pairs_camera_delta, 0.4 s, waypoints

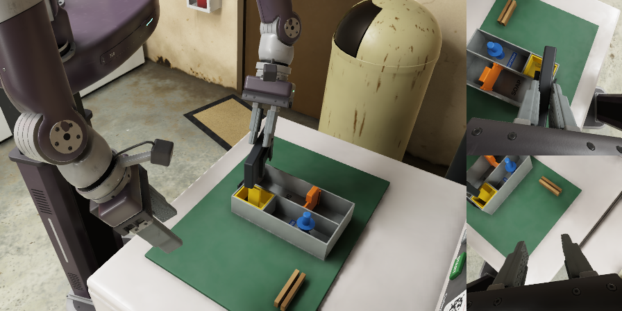R -98 107 618, 49 59 64, 24 62 -75, 50. L 55 -33 849, -17 97 16, -93 -21 29, 18. Camera 680, 0 -77 -64

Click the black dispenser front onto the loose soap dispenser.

L: position x=-36 y=+3 z=+5 rotation rx=+0.1 ry=+11.1 rz=+9.6 grip=-18
